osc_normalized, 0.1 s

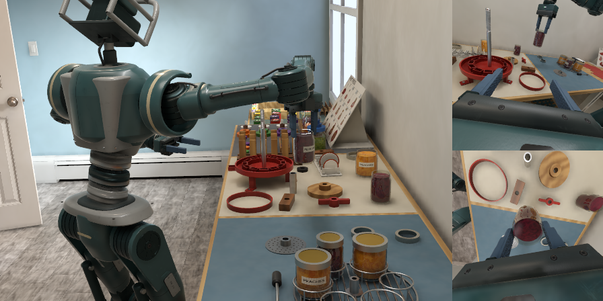R 450 -380 264, 0 0 -100, 85 -52 0, 59. L 392 58 172, 26 -96 -9, -97 -26 0, 98. Base. Camera -971 -1241 699, 74 61 -28, 63 -78 -5

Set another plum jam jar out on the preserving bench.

[0.019, 0.032, 0.014, -0.002, 0.001, 0.062, 0.11, 0.000, 0.000, 0.000, 0.000, 0.000, 0.000, -0.79, 0.000, 0.000, 0.000]
